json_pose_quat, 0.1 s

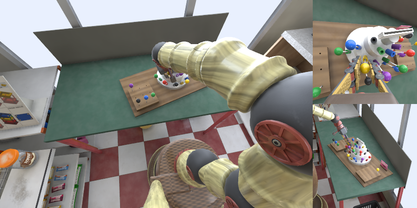R 533 52 157, 43 -24 -87, 22 -91 36, 21. Camera 38 185 721, 47 -5 -88, -11 -99 0
{"arm": {"position": [0.533, 0.052, 0.157], "rotation": [0.156, 0.956, 0.145, 0.202], "gripper": 0.021}}

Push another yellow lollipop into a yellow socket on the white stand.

{"arm": {"position": [0.533, 0.053, 0.158], "rotation": [0.156, 0.956, 0.146, 0.201], "gripper": 0.034}}
